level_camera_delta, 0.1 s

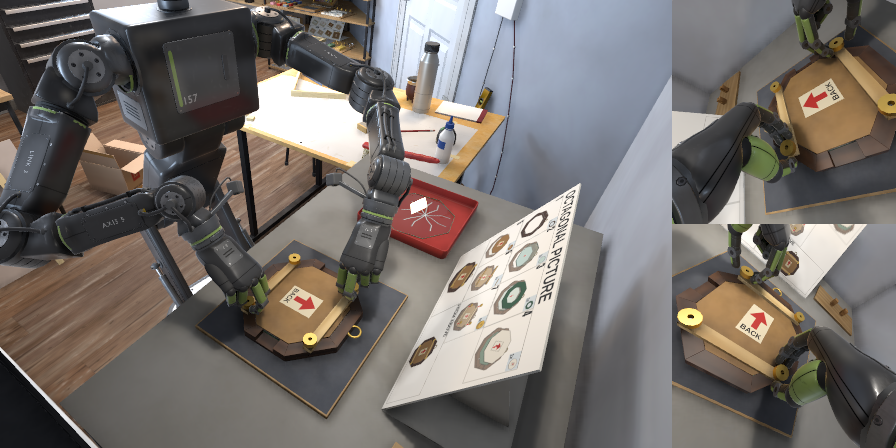R -144 578 472, 0 100 0, 84 0 -55, 26, tips 14 26 124, 24 66 126, 6 68 125, -10 43 56, -22 42 51. L 55 578 514, 1 100 1, 41 -1 91, 26, tips 14 -26 124, 24 -67 126, 6 -66 125, -10 -42 56, -22 -42 51. Base. Camera 632, 2 64 77, 100 -4 0

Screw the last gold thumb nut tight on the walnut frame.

R499499499500464500501t500500500i500502500m500501500r500497503l500499504 L499499501500466501502t500501500i500499500m500499500r500502503l500501501 B500500500
